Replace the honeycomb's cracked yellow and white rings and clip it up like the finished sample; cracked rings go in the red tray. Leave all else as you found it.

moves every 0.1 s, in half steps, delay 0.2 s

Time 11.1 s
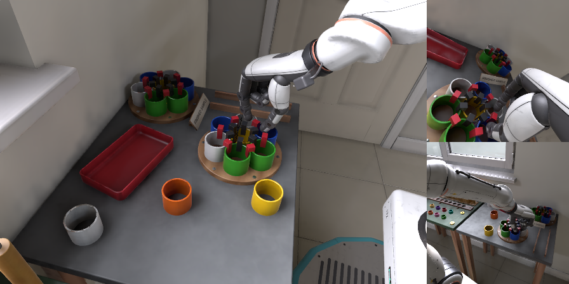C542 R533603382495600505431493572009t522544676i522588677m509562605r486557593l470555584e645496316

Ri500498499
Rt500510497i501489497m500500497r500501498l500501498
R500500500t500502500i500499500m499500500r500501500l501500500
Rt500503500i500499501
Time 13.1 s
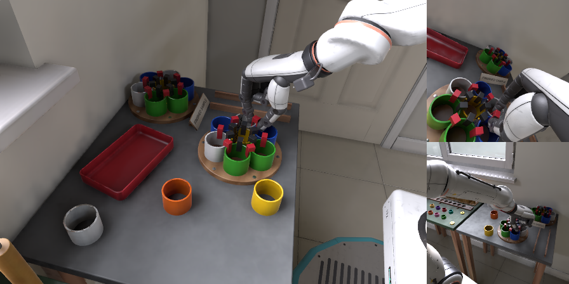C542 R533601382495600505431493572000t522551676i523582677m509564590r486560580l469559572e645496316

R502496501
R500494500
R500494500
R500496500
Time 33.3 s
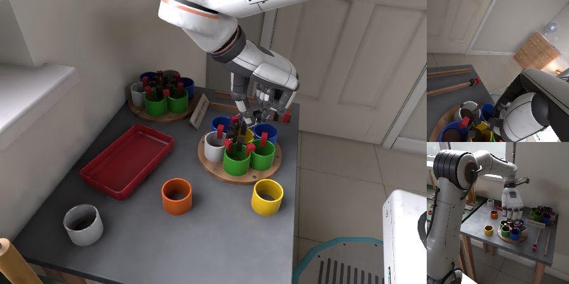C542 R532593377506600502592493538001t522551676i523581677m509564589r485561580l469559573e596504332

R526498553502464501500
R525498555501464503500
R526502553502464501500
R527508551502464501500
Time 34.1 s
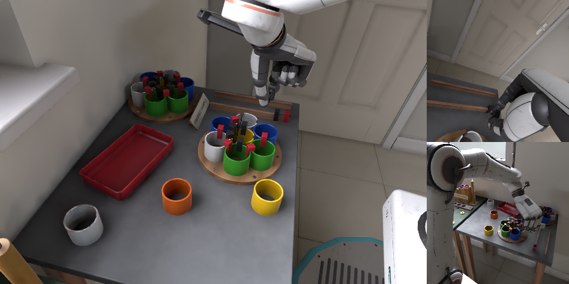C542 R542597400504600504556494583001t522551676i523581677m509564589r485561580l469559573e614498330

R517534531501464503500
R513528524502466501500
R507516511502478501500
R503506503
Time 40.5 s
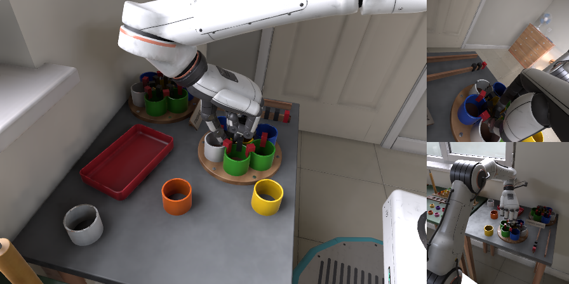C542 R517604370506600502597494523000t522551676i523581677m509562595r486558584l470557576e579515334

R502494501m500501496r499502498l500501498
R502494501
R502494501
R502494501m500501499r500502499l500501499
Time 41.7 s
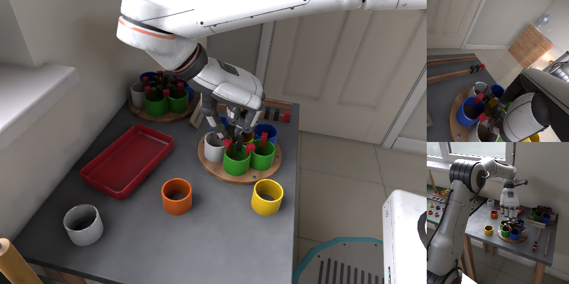C542 R517601370506600502597494523001t522551676i523581677m509564589r486561580l469560572e580514334

R502488501
R502484501
R502472501500492500500
R503464503500482500500
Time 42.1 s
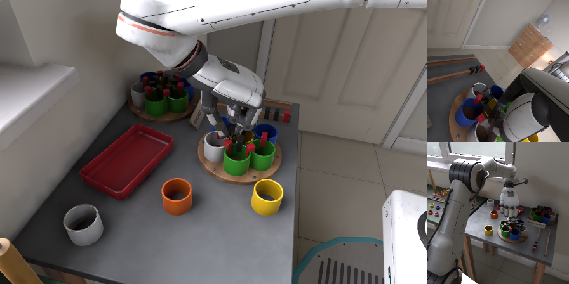C542 R517598370506600501597494523001t522551676i523581677m509564589r486561580l469560572e581514334

R512472515500472500500
R522490535500466500500
R529498550500464500500
R535498558502464501500
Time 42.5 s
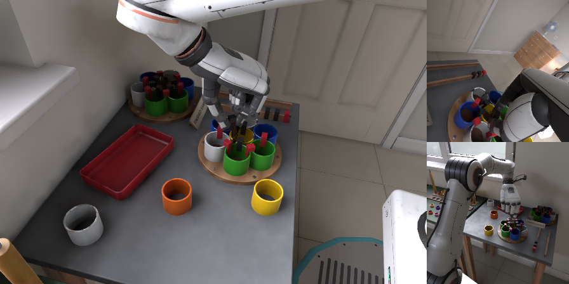C542 R519593374506600502591494542001t522551676i523581677m509564589r486561580l469560572e586509332

R538498562502464501500
R538498562500464500500
R537498564502464501500
R538500562502464501500
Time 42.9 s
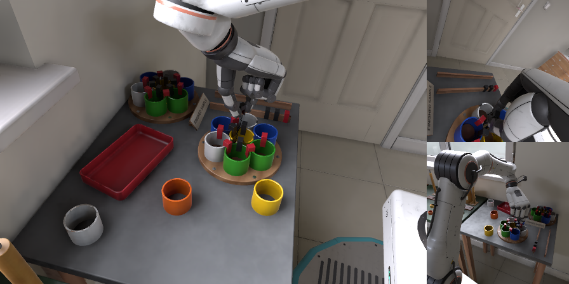C542 R526594385505600503578494562001t522551676i523581677m509564589r486561580l469560572e597504332

R537510559502464501500
R535522558502464501500
R532534553502464501500
R529542546502464501500
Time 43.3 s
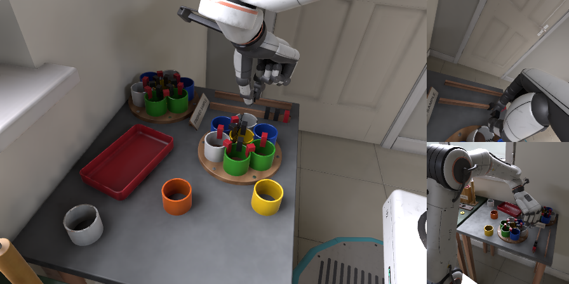C542 R533595398504600504558495581001t522551676i523581677m509564589r486561580l469560572e608499332

R524542536504464501500
R519536525504466501500
R510520514501480503500
hold
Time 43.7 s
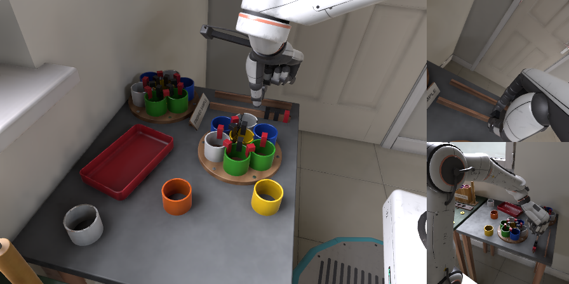C542 R538605408502600505531494595001t522551676i523581677m509564589r486561580l469560572e615498331

R502498501502500501500
hold
hold
R502508501
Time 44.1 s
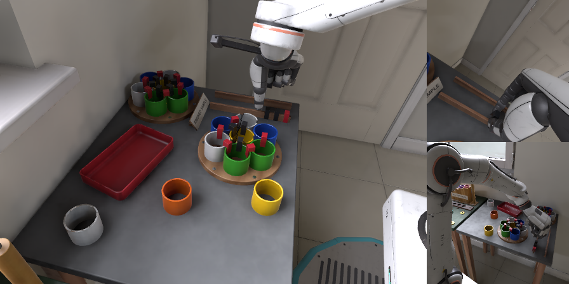C542 R539606409502600506529494596001t522551676i523581677m509564589r486561580l469560572e616497331

R503518499
R503528499
R502532501
R500526500
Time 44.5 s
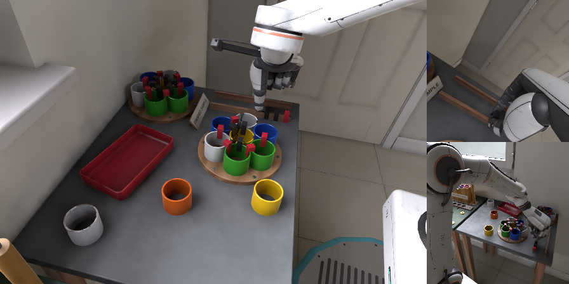C542 R539609409502600506529494596001t522551676i523581677m509564589r486561580l469560572e614498331

R502514501t502515495i503485494
R502504501t501505499i501495499
Rt500499500i500501500
Rt500499500
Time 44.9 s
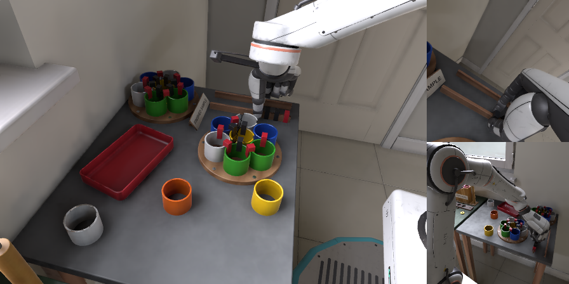C542 R539614409502600506529494596001t522550676i523581677m509564589r486561580l469560572e612498332

R501498498t500498500i499502500
Rt500498500
Ri499502500
Ri500501500
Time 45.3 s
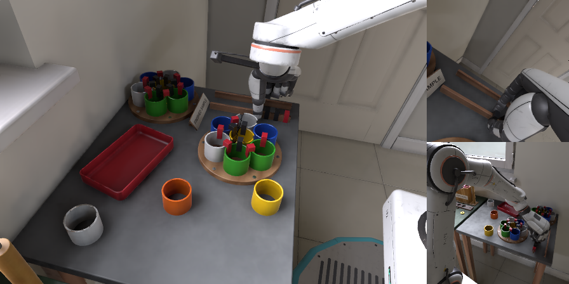C542 R539614409502600506529494596004t522548676i522583678m509564589r486561580l469560572e612498332

R502498501t500499500i500503500m500497504r500497504l501498504
R502490501t500496500i499505500m500499505r500496505l500498504
R502478501t500497500m500498511r500497509l501497508
R500456500t500492500i499509500m500501507r500499505l500499505
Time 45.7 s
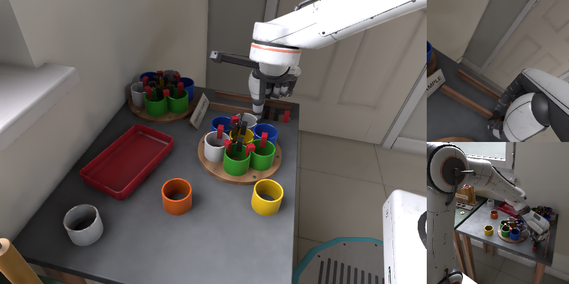C542 R539613409502600506529494596007t522546676i522586678m509562592r486558583l469558575e613498332

R499438497t500491500i500509500m500500504r500500504l501500505
R493436483m499500503r500500503l501500502
R487444464t500496501m499500503l501500502
R476454441r500500503l500500502
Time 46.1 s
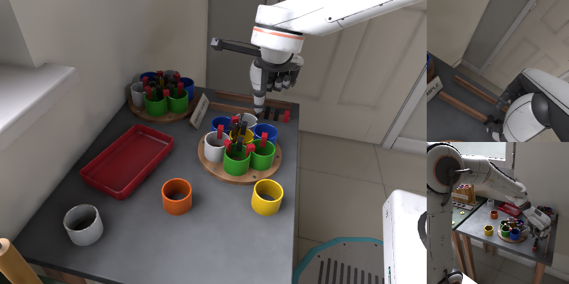C542 R539603408501600506529494596020t521537676i522596678m509563599r486557589l469557581e617497330

R467462425m500500503r500500503l500500502
R460478412m500500503r500500503
R461494410l501499501
R466510421m500500502l501499501
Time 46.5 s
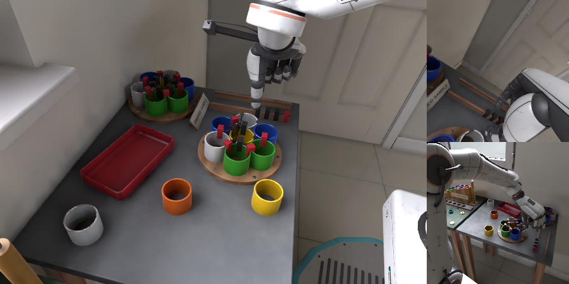C542 R533594395501600507529493595023t521535677i522598678m509562603r486557593l469557583e619496326

R474516440
R486512468
hold
hold
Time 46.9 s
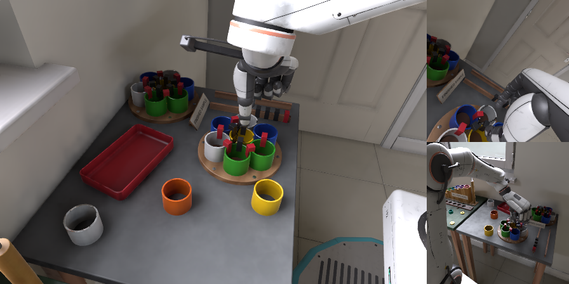C542 R526596379502600507529493595023t521535677i522598678m509562605r486557594l470556584e615497325

hold
R502516501t500504499i499499500
R504532499t500510499i499493500
R504536499t500512500i500490501
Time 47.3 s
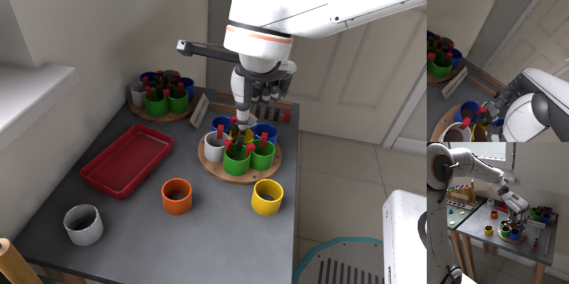C542 R526596379502600506529494596023t521535677i522598678m509562605r486557594l470556584e615497325

R502528501i501489500
R502520501t500501500i500497499
R502512501t501510497i502489497m500500497r500500497l500500498
Rt500501499i500498499m499500500r499500500l500500501
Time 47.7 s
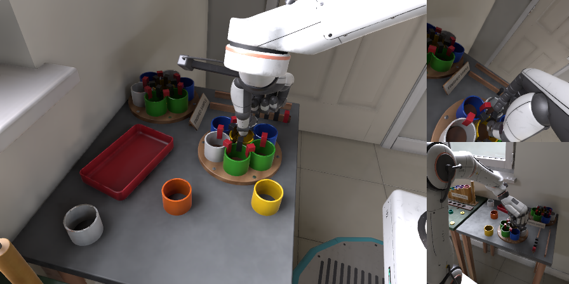C542 R526603379502600506529494596007t521547677i522588678m509562605r486557594l470556584e612498326

Rt501509498i501490498m500500497r500500498l500500498
Rt501515495i502485495m500500495r500500496l501501496
Rt502520493i503481493m501500495l501501496
Rm500500495r500500496l501501496
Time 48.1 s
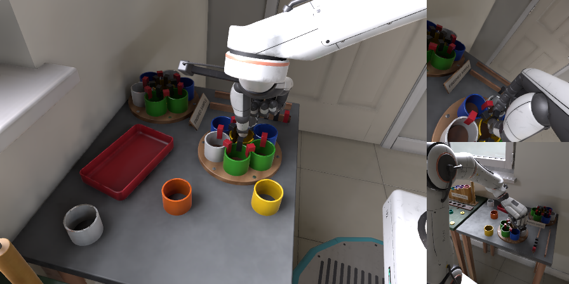C542 R526604379502600506529494596000t522550675i523582677m509562602r486557591l470556582e612498326

Rm500500496r500501496l501501497
R500496500i503482494m500500496r500501496l500501497
R500494500m500500496r500501496l500501497
R502492501m500500496r500501496l500501497
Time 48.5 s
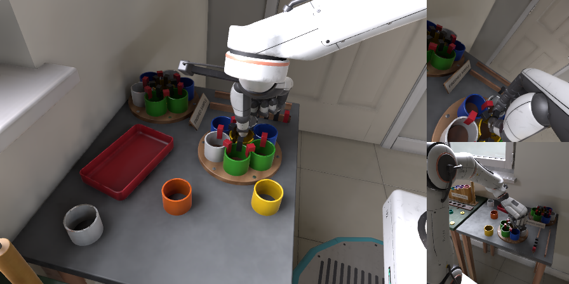C542 R526604379502600506529494596000t522551675i523582676m509562597r486557587l470557578e612498326

R502492501i503482493m500500496r500501496l500501497
R502494501m500500496l500501497
R502494501m500501497r499502498
R502494501
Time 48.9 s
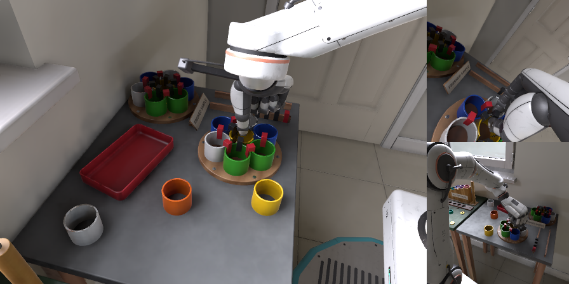C542 R526603379502600506529494596000t522551675i523582677m509562592r486558582l469559574e613498326

R502494501
R500494500m500501499r500502499
R500494500
R502494501
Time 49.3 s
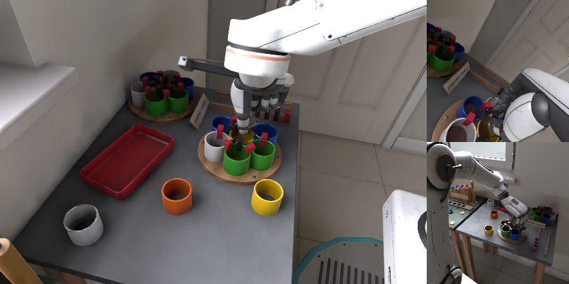C542 R526602379502600506529494596000t522551675i523582677m509564590r486560580l469559573e613498325

R502494501
R502494501
R502494501
R502494501
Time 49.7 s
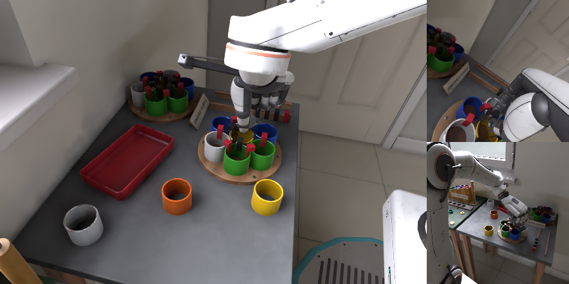C542 R526601379502600506529494596001t522551675i523582677m509564589r486561580l469559572e613497325

R502494501
R502492501
R503490499
R503484499
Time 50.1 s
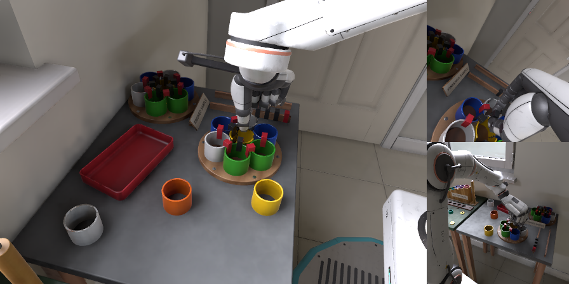C542 R526600380502600506529494596001t522551675i523582677m509564589r486561580l469559572e614497325

R500472500
R501464504
R507474528
R515490556
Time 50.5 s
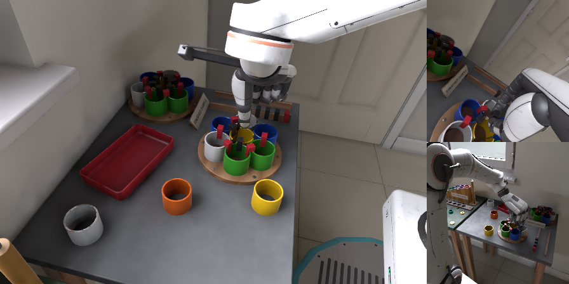C542 R526595380502600506529494596001t522551675i523582677m509564589r486561580l469559572e616497325

R520500579
R521506592
R521526592
R519546580
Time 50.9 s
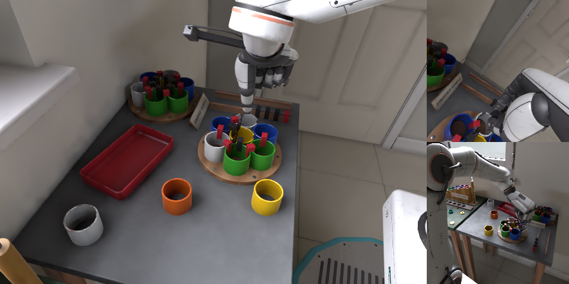C542 R530594395502600505529495596001t522551675i523582677m509564589r486561580l469559572e616497328

R515554562
R510550544
R507530522
R504510506
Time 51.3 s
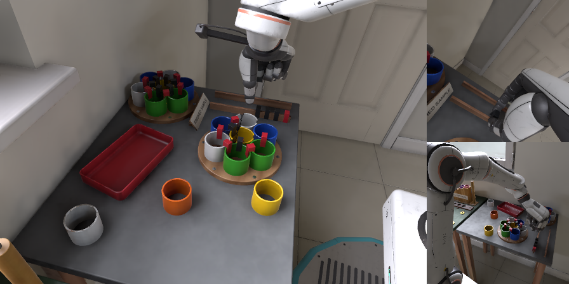C542 R532604409502600505529495596001t522551675i523582677m509564589r486561580l469559572e611499333

hold
hold
R500500500
hold
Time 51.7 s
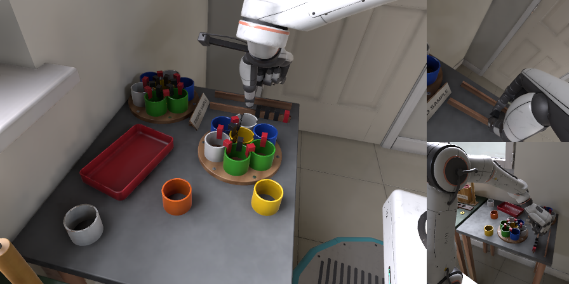C542 R533606410502600506529494596001t522551675i523582677m509564589r486561580l469559572e611499333

R501504498
R501510498
R503522499
R502534501
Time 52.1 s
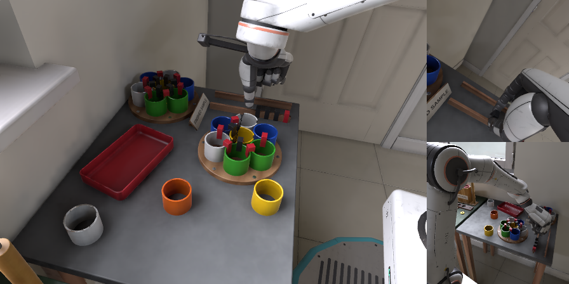C542 R533607410502600506529494596001t522551675i523582677m509564589r486561580l469559572e610499333

R502532501
R503520499
R501506498t501509497i501491497
Rt501500500i500499500
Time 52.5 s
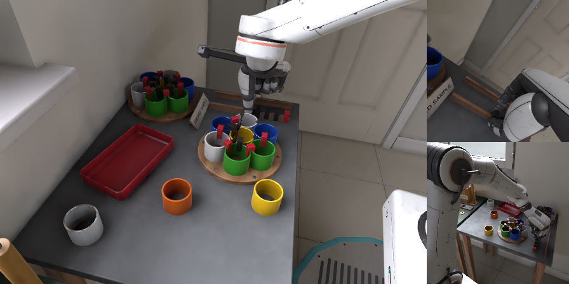C542 R533613410502600506529494596001t522551675i523582677m509564589r486561580l469559572e608500334

Rt500499500i500501500
Rt500499500i500502500
Rt500499500i500502500
Rt500499500i500502500
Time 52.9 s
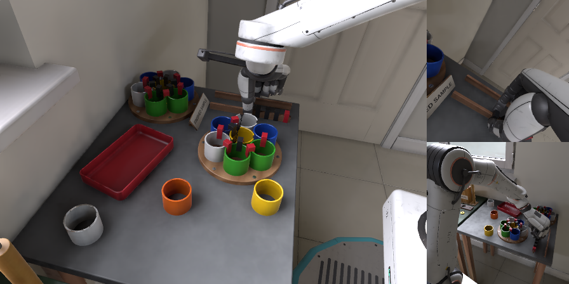C542 R533614410502600506529494596004t522549675i523584677m509564589r486561580l469559572e608500334

Rt500499500
hold
R502494501t500496500i499503500m500497505r500497504l501497503
R502486501t500495501i499504501m500499505r500498504l501497508
R502468501t499492501i498508501m500498511r500497509l500498505
